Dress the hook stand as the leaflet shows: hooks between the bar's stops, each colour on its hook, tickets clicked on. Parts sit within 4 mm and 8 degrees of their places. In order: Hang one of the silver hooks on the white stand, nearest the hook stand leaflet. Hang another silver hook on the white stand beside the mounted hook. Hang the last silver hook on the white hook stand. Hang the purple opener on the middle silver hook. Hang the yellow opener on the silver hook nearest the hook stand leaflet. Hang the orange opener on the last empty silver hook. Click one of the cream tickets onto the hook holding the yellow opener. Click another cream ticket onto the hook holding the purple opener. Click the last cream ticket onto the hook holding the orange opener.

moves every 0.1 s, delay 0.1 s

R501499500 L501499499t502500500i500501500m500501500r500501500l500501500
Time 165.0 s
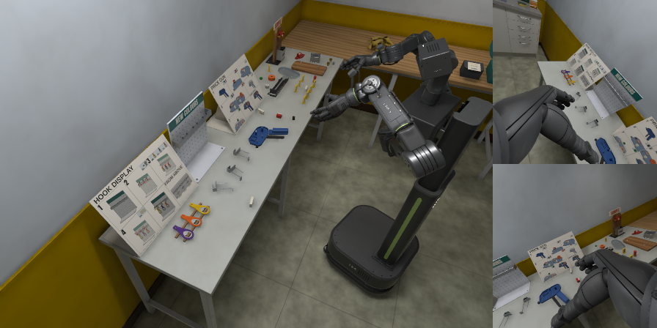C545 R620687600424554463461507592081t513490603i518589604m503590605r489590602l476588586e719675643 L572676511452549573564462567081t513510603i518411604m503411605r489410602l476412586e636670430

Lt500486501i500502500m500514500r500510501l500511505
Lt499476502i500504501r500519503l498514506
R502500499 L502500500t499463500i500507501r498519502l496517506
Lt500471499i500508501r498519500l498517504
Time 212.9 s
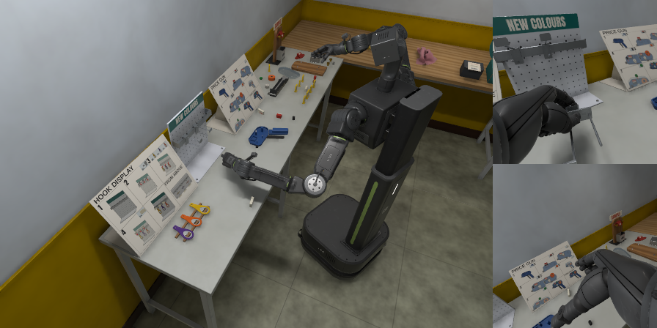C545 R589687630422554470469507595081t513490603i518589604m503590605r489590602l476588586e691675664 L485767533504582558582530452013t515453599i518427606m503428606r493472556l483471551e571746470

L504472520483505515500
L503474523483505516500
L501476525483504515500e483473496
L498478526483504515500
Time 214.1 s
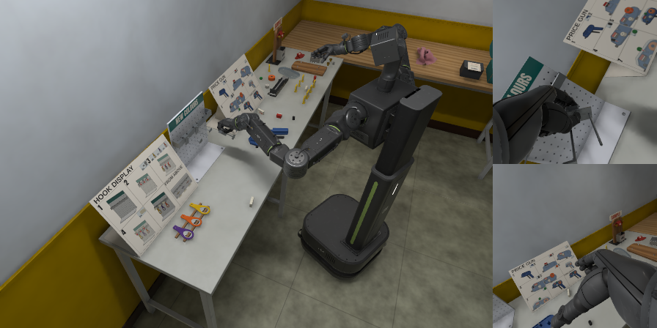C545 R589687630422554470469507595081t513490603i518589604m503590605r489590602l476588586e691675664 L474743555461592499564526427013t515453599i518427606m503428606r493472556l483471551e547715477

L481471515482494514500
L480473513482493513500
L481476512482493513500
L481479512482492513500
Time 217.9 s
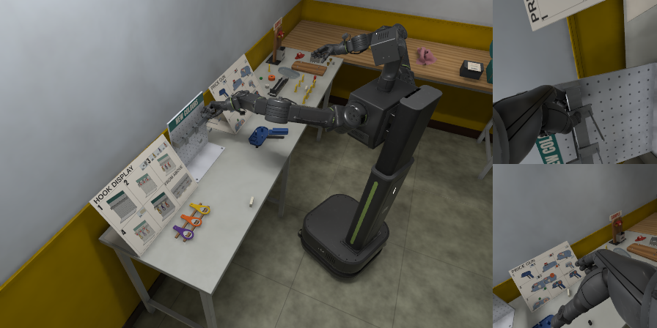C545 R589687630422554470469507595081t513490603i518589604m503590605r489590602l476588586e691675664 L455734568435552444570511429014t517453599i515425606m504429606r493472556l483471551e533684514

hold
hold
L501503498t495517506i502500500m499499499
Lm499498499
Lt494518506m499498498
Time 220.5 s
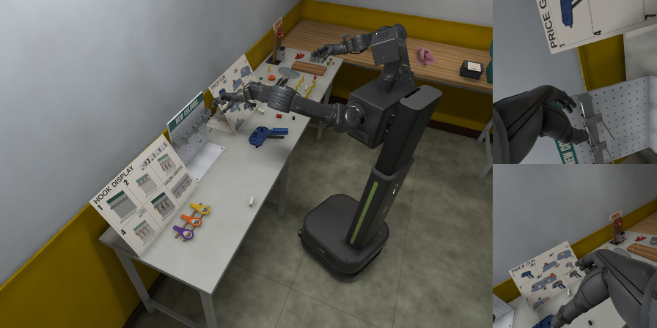C545 R589687630422554470469507595081t513490603i518589604m503590605r489590602l476588586e691675664 L468727575435551443570510429044t512483606i516425605m503428605r493472556l483471551e536674518

hold
Li501500500
Lt500503500i501498500m500499500
Lt500511500i502493500m501494500r500499500
Lt500521499i503490500m501488500l500499500
Lt501523497i503491500m502485500r499497498l500498499
Lt501517497m501488500r499497500l500498500
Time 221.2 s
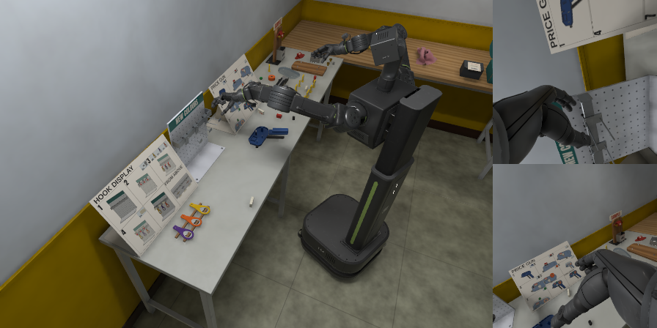C545 R589687630422554470469507595081t513490603i518589604m503590605r489590602l476588586e691675664 L468727575435551443570510429068t512498606i518416605m504419606r493471556l483471551e536674518

Li501496499
Lt500504499r500499500l500499500
Lr500499500l500499500
L502498499t500498501i500503501m500503500r500497499l499498499
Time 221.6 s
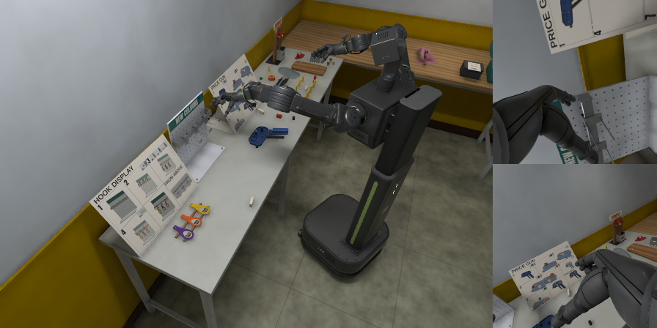C545 R589687630422554470469507595081t513490603i518589604m503590605r489590602l476588586e691675664 L468727575435551443570510429081t513510603i520411604m505410606r492469556l483468551e536674518

L503494494501499500500t500492501i500509501m500508500
L504489486502497500500t500488501i500512501m500512500
L506483474504494500500t500489501i500511500m500511500e508488481
L508477461507491501500t500493500i500510499m500511499e515478477
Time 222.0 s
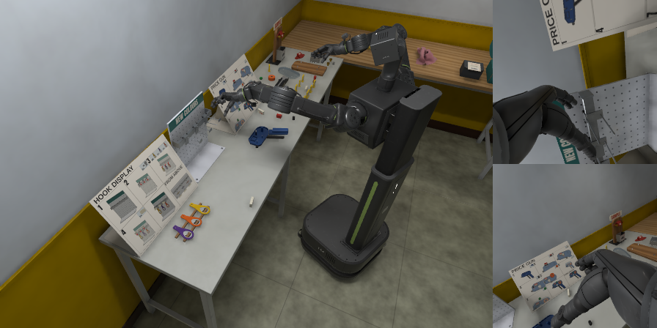C545 R589687630422554470469507595081t513490603i518589604m503590605r489590602l476588586e691675664 L469724571437552443572511431065t513500606i520423606m505422606r492466555l482467550e537673514

L510475449509487501500t500496499i500511500m500512500e522471472
L512477440511484500500t500497498i500512500m500512500e526470469
L513484436513481500500t500492499i500505500m500505500e529470472
L513490434514480500500t500489500i500504500m500505500e529472475
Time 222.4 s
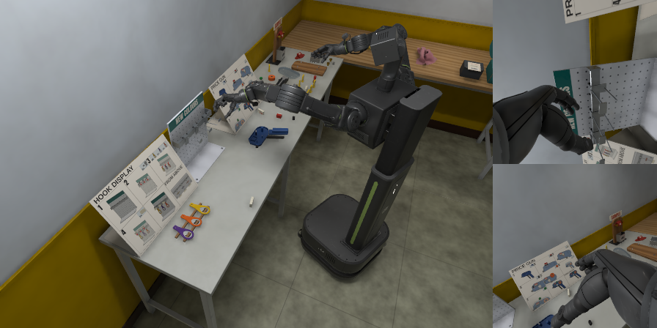C545 R589687630422554470469507595081t513490603i518589604m503590605r489590602l476588586e691675664 L473717553445559441581520445045t513493604i520436605m505435605r492466555l482467550e545664504

L513498435514479500500t500498500i500502500e526480476
L512503436514478500500t500494500i500506500m500506499r500500499l501500499e524483479
L511510439514478500500t500497500i500501500m501501500r500500501l501500500e519492479
L511515441514478500500t500495500i500502500m500502500r500500501e514499477
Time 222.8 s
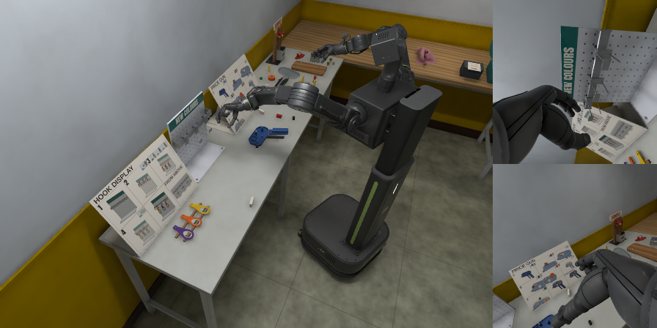C545 R589687630422554470469507595081t513490603i518589604m503590605r489590602l476588586e691675664 L477719532459569440591527470033t513486605i520440605m505439605r492466555l482467549e554658495

L511521444514479500500t500498500i500498500m500498500e510505477
L511526446514479500500m500499500e509500485
L510529450513480500500e507501489
L509529455512482500500e504504490
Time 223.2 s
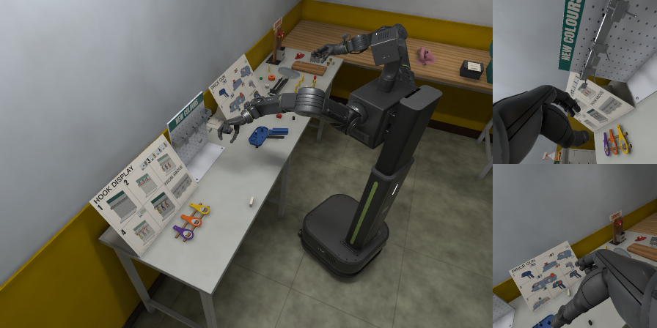C545 R589687630422554470469507595081t513490603i518589604m503590605r489590602l476588586e691675664 L481727514473579445595531496033t513484605i520438605m505438605r492466556l483467550e558658489

L507525465509486500500
L506520475507490500500
L504512485504494500500
hold
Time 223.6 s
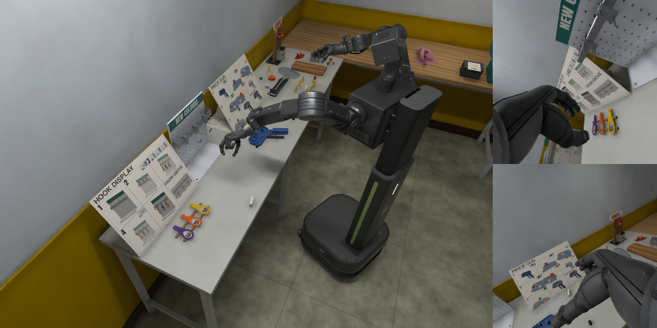C545 R589687630422554470469507595081t513490603i518589604m503590605r489590602l476588586e691675664 L483735505480584450595530512033t513484605i520438605m505438605r492466556l483467550e558661485

hold
hold
hold
hold
B501503500
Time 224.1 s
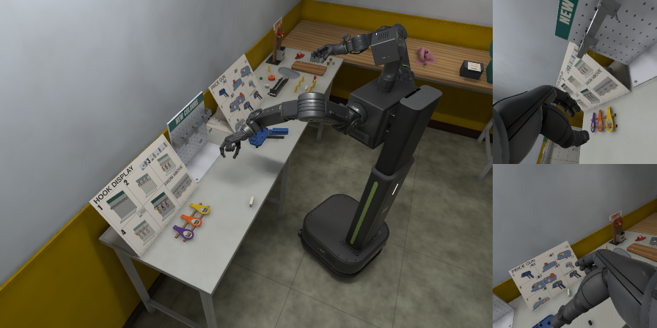C545 R589687630422554470469507595081t513490603i518589604m503590605r489590602l476588586e691675664 L483735504480584450594530513033t513484605i520438605m505438605r492466556l483467550e558661485

B503513500
B505526499
B507538499
B509548499
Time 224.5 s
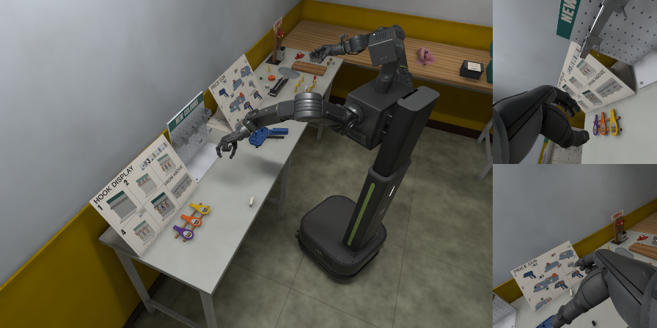C545 R582687626421554470469508595081t513490603i518589604m503590605r489590602l476588586e682675659 L475735500480584449594531513033t513484605i520438605m505438605r492466556l483467550e549661480

B511553499
B511554499
B510552499
B509545499
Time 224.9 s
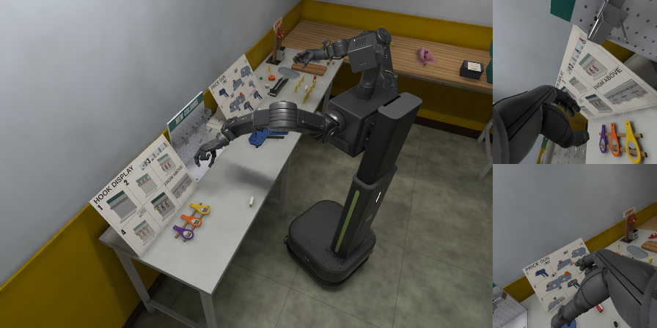C545 R559687614422555470469507595081t513490603i518589604m503590605r489590602l476588586e662675648 L453736489480584450595530512033t513484605i520438605m505438605r492466556l483467550e528661469

B507535500
B505523500
B502510500
hold
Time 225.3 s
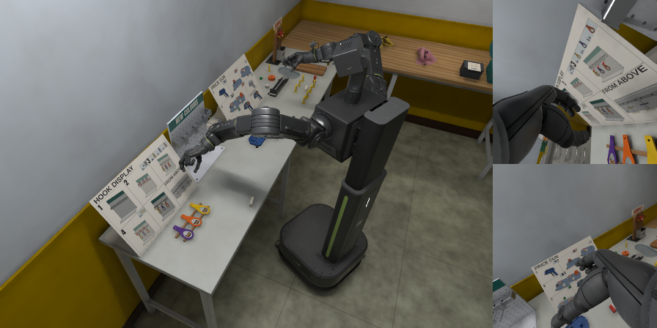C545 R550687609422555471469507595081t513490603i518589604m503590605r489590602l476588586e653675643 L443736483480584450595530512033t513484605i520438605m505438605r492466556l483467550e519660464

hold
hold
hold
hold
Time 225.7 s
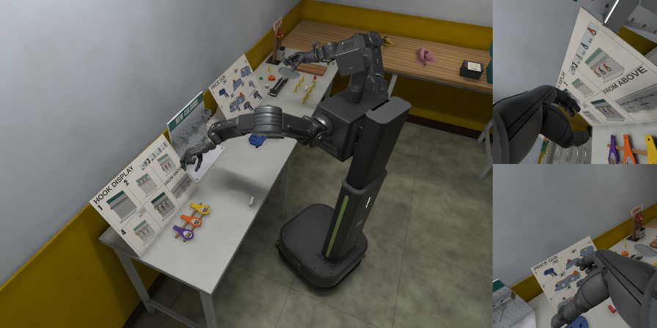C545 R551687609421554470469507595081t513490603i518589604m503590605r489590602l476588586e653675643 L444735484480584450595530512033t513484605i520438605m505438605r492466556l483467550e519661464

hold
hold
hold
hold
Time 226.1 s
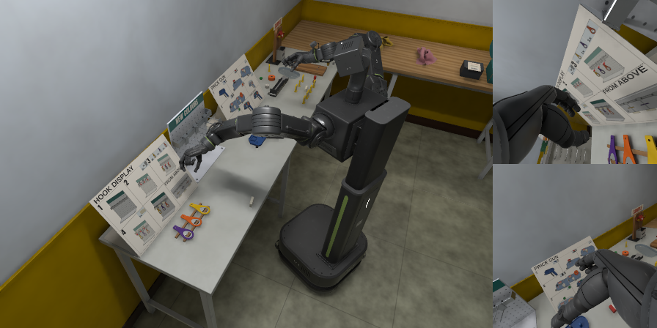C545 R551687609421554470469507595081t513490603i518589604m503590605r489590602l476588586e653675643 L444735484480584450595530512033t513484605i520438605m505438605r492466556l483467550e519661464

hold
L499502497502498500500
L497505493503496499500
L493511487506492498500
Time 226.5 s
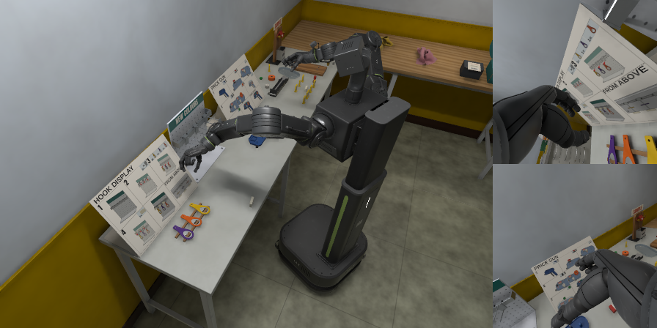C545 R551687609421554470469507595081t513490603i518589604m503590605r489590602l476588586e653675643 L443736483481585451594530515033t513484605i520438605m505438605r492466556l483467550e518661464

L489517481509489498500
L486522476512485498500
L484526472513483498500
L484528470514482498500
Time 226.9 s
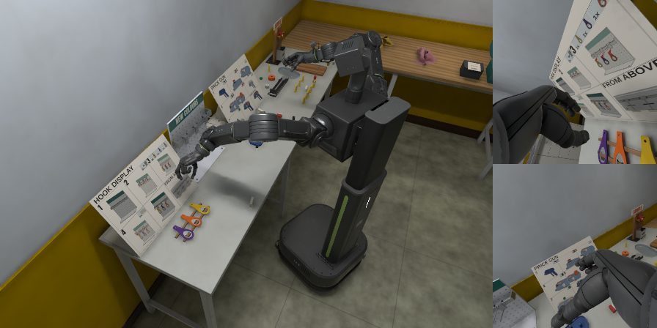C545 R551687609421554470469507595081t513490603i518589604m503590605r489590602l476588586e653675643 L439743476491591459592524532033t513484605i520438605m505438605r492466556l483467550e515668462

L485530469514482498500
L487530469514481499500
L488530468513481500500
L489530467513480501500
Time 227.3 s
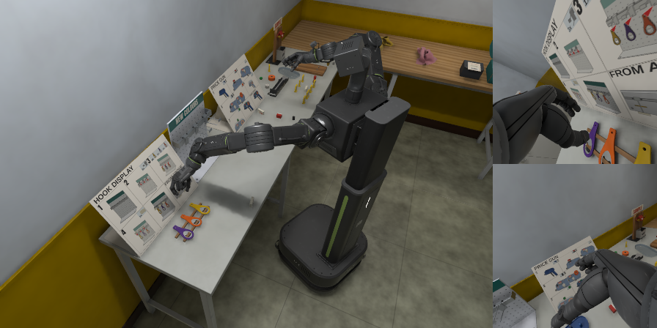C545 R551687609421554470469507595081t513490603i518589604m503590605r489590602l476588586e653675643 L434754466500596474582515555033t513484605i520438605m505438605r492466556l483467550e512676459

L490531467513480501500
L491532466513480502500
L492531466512481503500
L493529467511482503500
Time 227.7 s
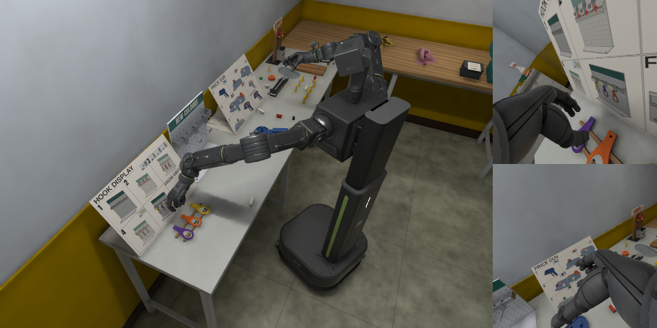C545 R551687609421554470469507595081t513490603i518589604m503590605r489590602l476588586e653675643 L431765455503599489567506574033t513484605i520438605m505438605r492466556l483467550e509686457

L495525471509483503500
L497520477507486503500
L498514483505490503500
L499507490
